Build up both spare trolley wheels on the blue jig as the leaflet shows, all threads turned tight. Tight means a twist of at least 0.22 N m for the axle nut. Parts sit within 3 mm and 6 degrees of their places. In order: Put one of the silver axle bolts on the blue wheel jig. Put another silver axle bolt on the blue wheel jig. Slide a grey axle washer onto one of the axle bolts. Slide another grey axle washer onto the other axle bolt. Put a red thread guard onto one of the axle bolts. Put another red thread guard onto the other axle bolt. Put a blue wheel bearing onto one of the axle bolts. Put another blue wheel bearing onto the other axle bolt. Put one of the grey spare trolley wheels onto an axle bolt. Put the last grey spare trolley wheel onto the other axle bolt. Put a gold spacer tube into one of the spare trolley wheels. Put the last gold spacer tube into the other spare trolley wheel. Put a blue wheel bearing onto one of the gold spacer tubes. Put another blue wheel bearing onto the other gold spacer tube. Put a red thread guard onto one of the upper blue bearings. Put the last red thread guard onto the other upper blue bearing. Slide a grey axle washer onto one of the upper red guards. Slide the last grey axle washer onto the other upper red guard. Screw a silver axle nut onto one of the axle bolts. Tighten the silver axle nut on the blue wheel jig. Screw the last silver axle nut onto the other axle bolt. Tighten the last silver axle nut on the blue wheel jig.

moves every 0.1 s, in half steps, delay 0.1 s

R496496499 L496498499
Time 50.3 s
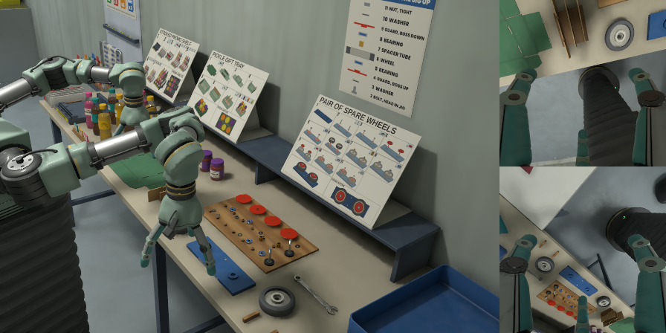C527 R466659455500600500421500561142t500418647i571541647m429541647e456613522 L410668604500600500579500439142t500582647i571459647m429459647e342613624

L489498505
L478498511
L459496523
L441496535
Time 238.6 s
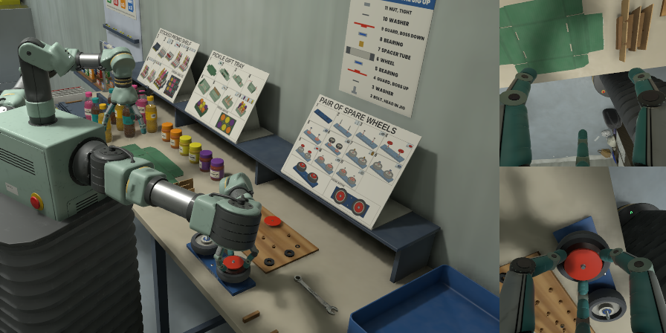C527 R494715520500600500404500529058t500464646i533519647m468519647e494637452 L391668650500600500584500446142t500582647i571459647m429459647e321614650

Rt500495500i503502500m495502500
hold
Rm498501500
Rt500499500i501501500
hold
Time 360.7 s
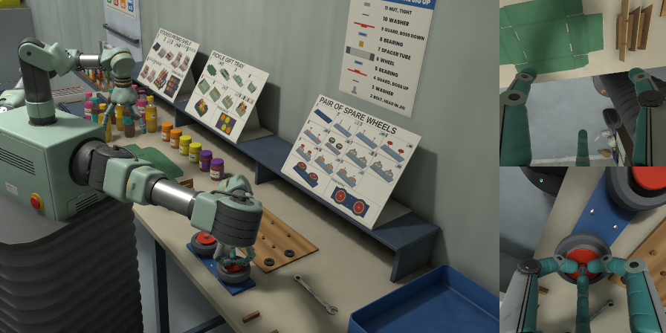C527 R493716520500600500581500559016t500484632i514508633m486508633e494636453 L391668650500600500584500446142t500582647i571459647m429459647e321615651

Rt500505500i495497500m505497500
Rt500499500i497499499m501500499
Rt500509494i487493490m513493490
hold
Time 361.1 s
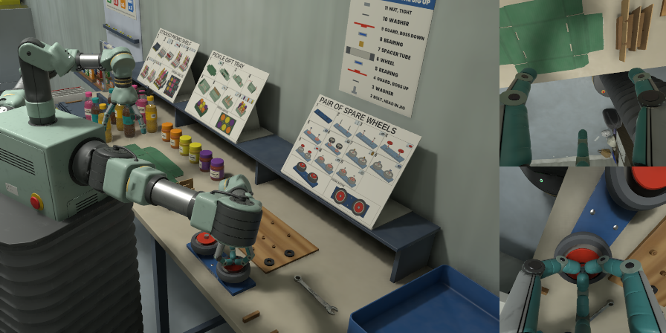C527 R493716520500600500581500558009t500487633i510506633m489506633e494636453 L391668650500600500584500446142t500582647i571459647m429459647e321615651

R498498500500522500500t500507496i491495493m509494493
R498498500500562500500m510494492
R498498500500598500500t500507495i491493492m511494492e500508502
R498498498500616500500i490493491m512494491
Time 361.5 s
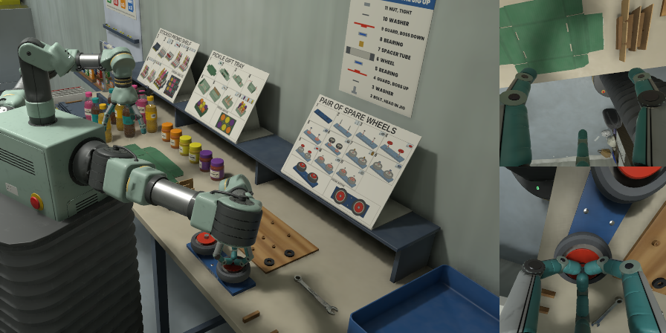C527 R493716520500600500592500539008t500488632i509506633m489506633e494636453 L391668650500600500584500446142t500582647i571459647m429459647e321615651

R498498498500620500500t500508494m512493490
R498498498500622500500i489492490m513493490
R498498500500622498500t500509494m514493489
R496498499500620498500t500510493i488491489m514492488
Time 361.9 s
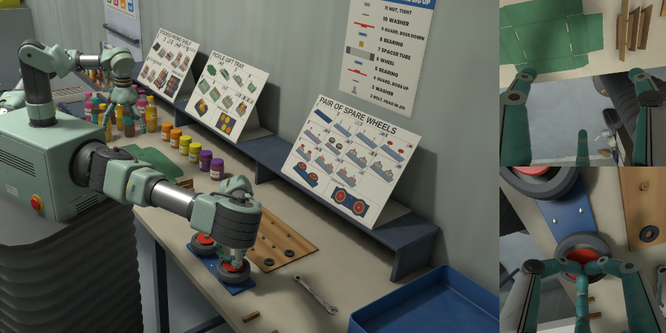C527 R493716520500600500590500457007t500488632i509506632m489506633e494637452 L391667650500600500584500446142t500582647i571459647m429459647e321615650

R496498499500620500500m515492488
R498498500500620500500i487490487m516492487
R498498500500622500500t500511492i486490487m516491486
R498498500500620500500
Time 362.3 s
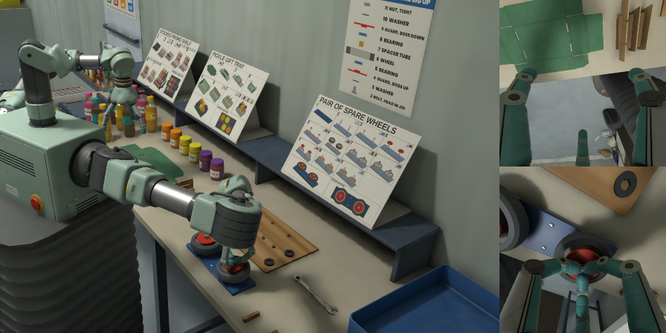C527 R493716520500600500545500411007t500488632i509506632m489506633e494637452 L391668650500600500584500446142t500582647i571459647m429459647e321615650

R496498499500620500500t500512491i485489486m517491485
R496498499500620500500i484489485m518490485
R496498499500620500500t500513490m519490483e502510502 Le502500502
R496498499500620500500i483488484
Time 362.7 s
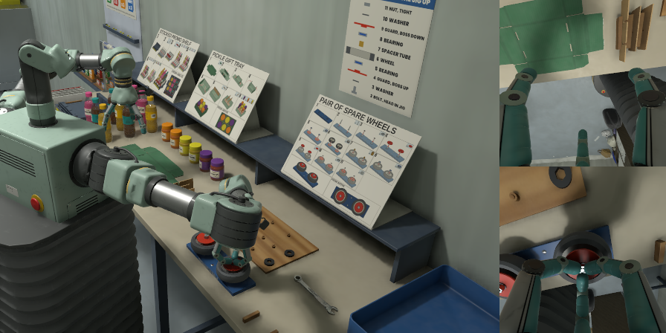C527 R493716520500600500472500404007t500488632i509506632m489506633e494637452 L391668650500600500584500446142t500582647i571459647m429459647e321615650

R498498500500624500500
R498498500500626500500t500514489i482487482m520489481
R498498500500608500500
R496498499500584500500t500515488i481487481m521488480
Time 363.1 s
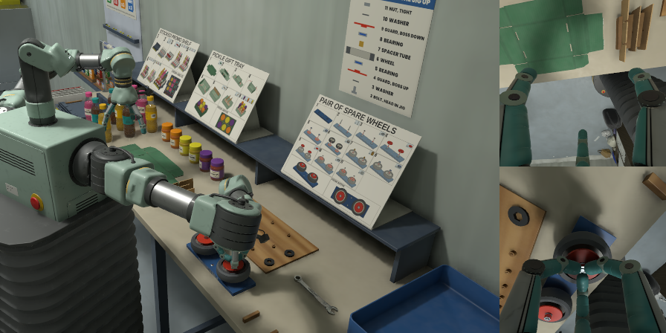C527 R493716520500600500414500450007t500488632i509506632m489506633e494638452 L391668650500600500584500446142t500582647i571459647m429459647e321615651

R496498499500562500500
R498498500500552500500t500516487i480486479m522488478
R498498500500548500500m523488478
R498498500500548500500t500517486i480485478m523487477
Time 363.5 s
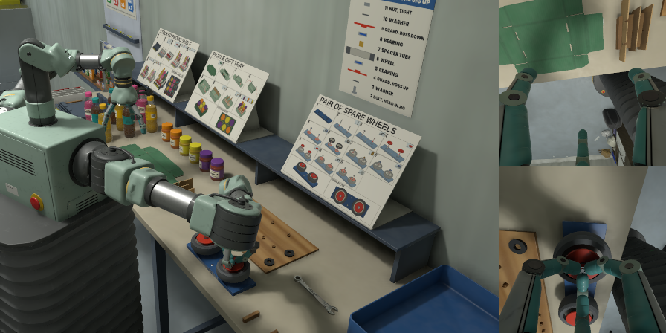C527 R493716520500600500401500488007t500488632i509506632m489506632e494638452 L391668650500600500584500446142t500582647i571459647m429459647e321615651

R496498499500548500500
R498498500500548500500
R498498500500548500500t500518485i478484476m525486475
R498498500500500500500i477484475m525486474
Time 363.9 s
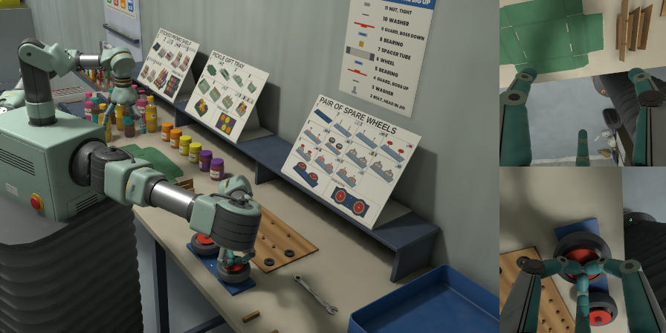C527 R493716520500600500402500518008t500488632i510506632m489506632e494638452 L391668650500600500584500446142t500582647i571459647m429459647e321615651

Rt500519484i477484474m525486473
Ri476484473m526485472
Rt500520483
Ri476483472m527485471
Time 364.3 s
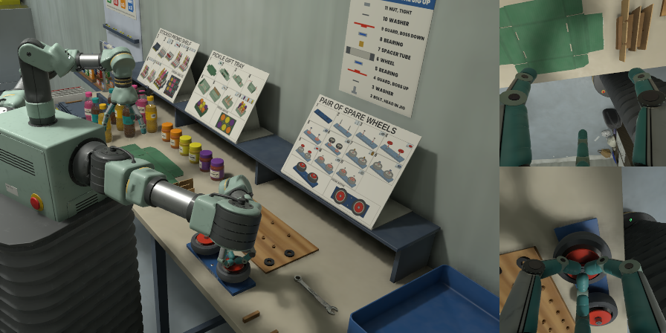C527 R493716520500600500401500515007t500488632i509506632m489506633e494637452 L391668650500600500584500446142t500582647i571459647m429459647e321615651

Rt500521482i475483471m527485470
R496498499500506500500i475483470m528485469
R496498499500516500500t500521481i475482469m528484468
R496498499500524500500t500522480i474482468
R498498500500528500500m529484467
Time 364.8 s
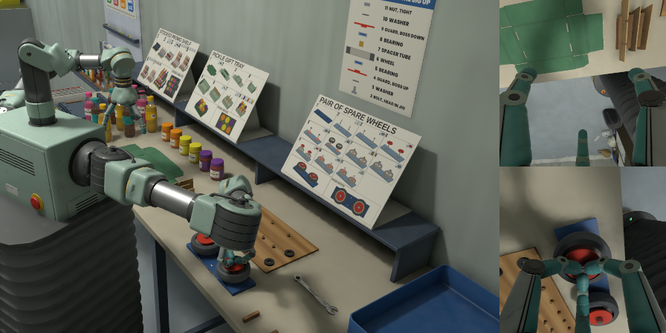C527 R493716520500600500402500518007t500488632i510506633m489506633e494637452 L391668650500600500584500446142t500582647i571459647m429459647e321615651

R498498500500530500500i473482467m529484466
R498498500500530500500t500523479i473482466m529483465
R498498500500526500500
R498498500500520500500
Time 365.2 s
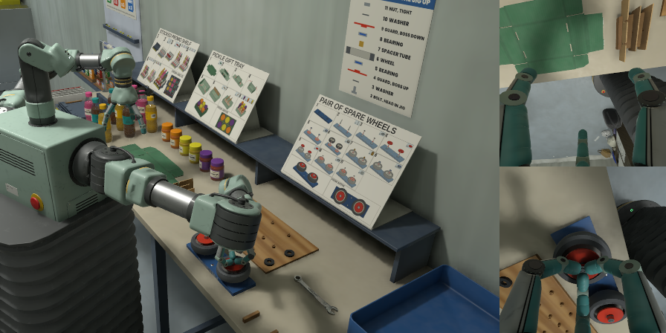C527 R493716520500600500406500535008t500489632i510506633m490506633e494637452 L391668650500600500584500446142t500582647i571459647m429459647e321615651

R498498500500514500500
R498498500500512500500
R498498500500512500500
R498498500500512500500
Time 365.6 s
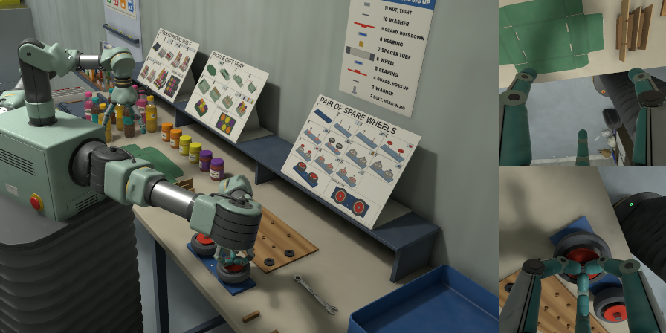C527 R493716520500600500410500543008t500488632i510506633m490506633e494637452 L391668650500600500584500446142t500582647i571459647m429459647e321615651

R498498500500512500500
R498498500500512500500
R498498500500512498500
R496498499500512498500
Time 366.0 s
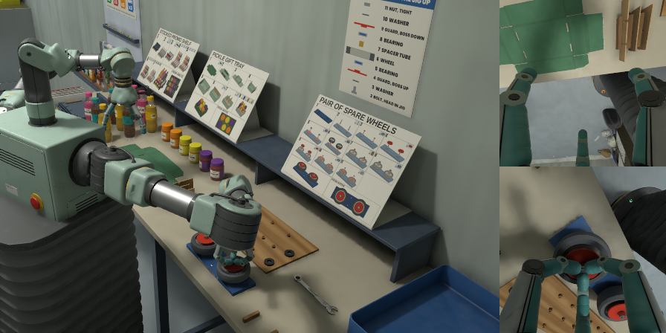C527 R493716520500600500413500549008t500488632i510506633m490506633e494637452 L391668650500600500584500446142t500582647i571459647m429459647e321615651

R496498499500512500500
R498498500500512500500
hold
hold
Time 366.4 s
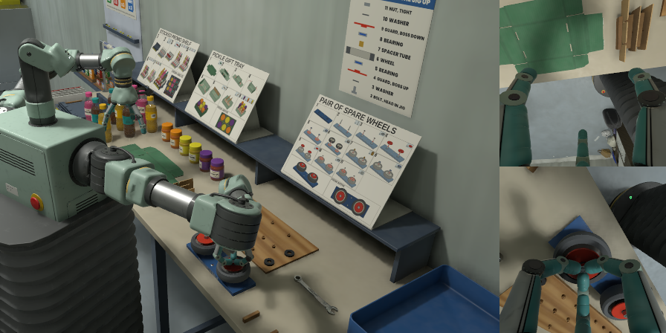C527 R493716520500600500416500554008t500488632i511506633m490507633e494637452 L391668650500600500584500446142t500582647i571459647m429459647e321615651

Rt500523478i471482465
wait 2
Rt500518485i477486477m522486477
Rt500506496i492495494m508495494
Rt500499500i501500500m499500500
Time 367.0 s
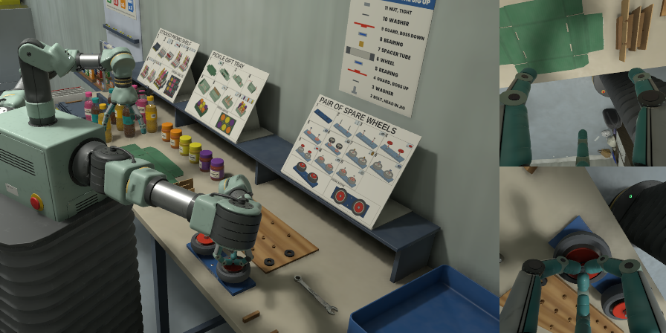C527 R493716520500600500417500555008t500488633i511505633m490507633e494637452 L391668650500600500584500446142t500582647i571459647m429459647e321615651

Rt500497500i502501500m498501500
Rt500496500i503502500m496502500
Rt500495500i504503500m495502500
Rt500488500i511507500m489506500
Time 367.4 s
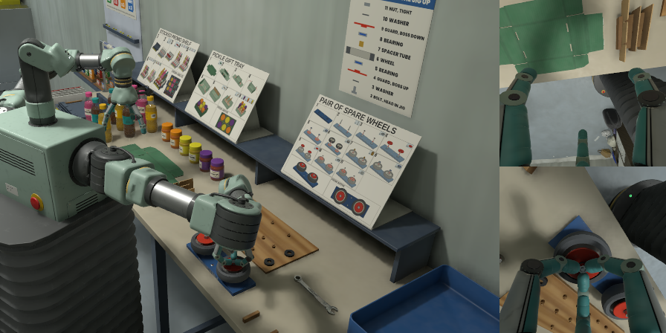C527 R493716520500600500417500556012t500486633i513506633m489508633e494637452 L391668650500600500584500446142t500582647i571459647m429459647e321615651

Rt500485500i513509500m486507500
hold
hold
R496494499
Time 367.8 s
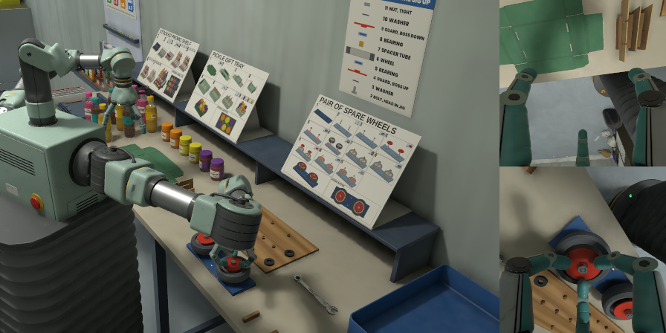C527 R493717520500600500417500556041t500471633i525514633m476514633e494637452 L391668650500600500584500446142t500582647i571459647m429459647e321615651

R496486499
R496474499
R498458500
R498440502
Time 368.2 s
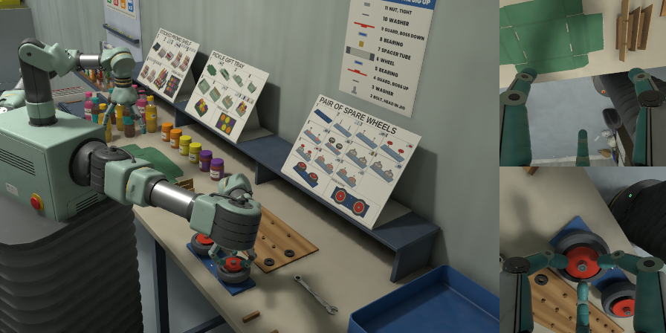C527 R493715520500600500417500556046t500469633i527516633m473515633e493637452 L391668650500600500584500446142t500582647i571459647m429459647e321615651

R496420512
R493406525
R488404545
R486408557
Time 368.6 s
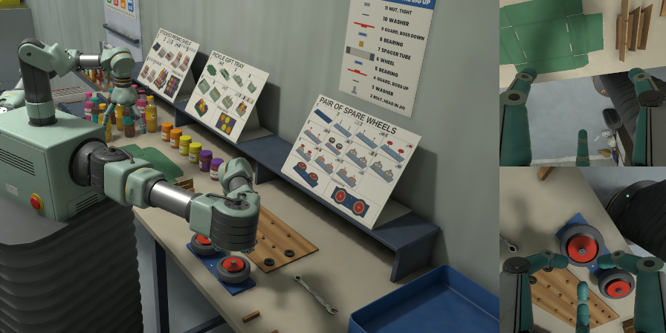C527 R493700523500600500417500556046t500469633i527516633m473515633e495636453 L391667650500600500584500446142t500582647i571459647m429459647e321615651

R486422557
R488436549
R489456535
R491468521
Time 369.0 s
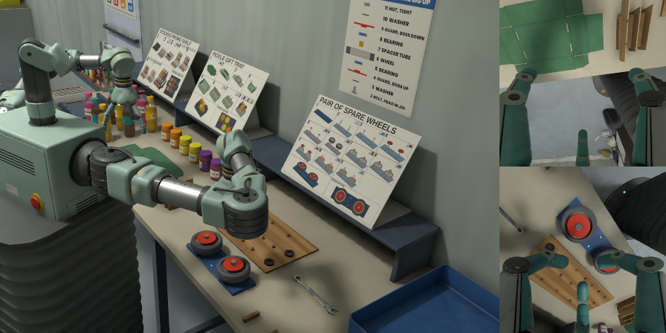C527 R491686532500600500417500556046t500469633i527516633m473515633e500635464 L391668650500600500584500446142t500582647i571459647m429459647e321615651

R495484509
hold
hold
hold
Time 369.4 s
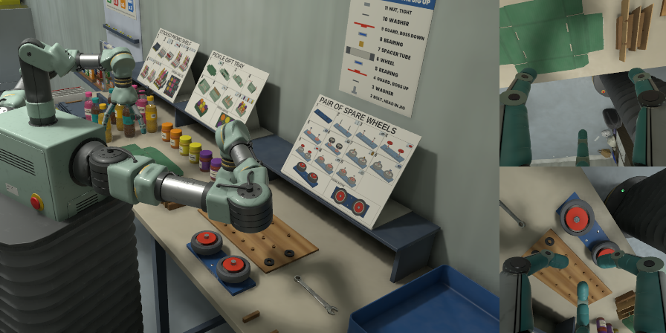C527 R490684534500600500417500556046t500469633i527516633m473515633e501635466 L391668650500600500584500446142t500582647i571459647m429459647e321615651

hold
hold
hold
hold
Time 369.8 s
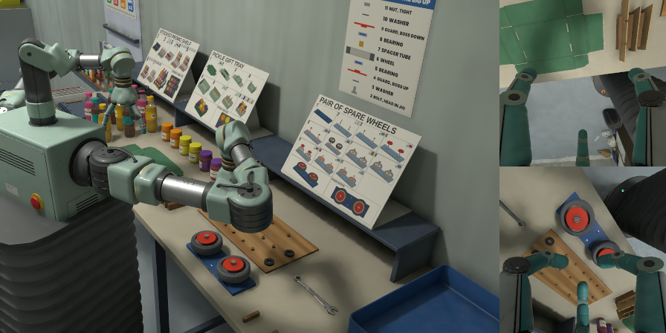C527 R490684535500600500417500556046t500469633i527516633m473515633e501635466 L391668650500600500584500446142t500582647i571459647m429459647e321615651

hold
hold
hold
hold
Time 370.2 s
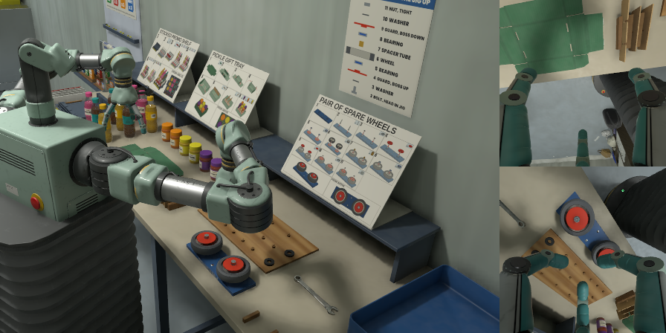C527 R490684535500600500417500556046t500469633i527516633m473515633e501635466 L391668650500600500584500446142t500582647i571459647m429459647e321615651

done
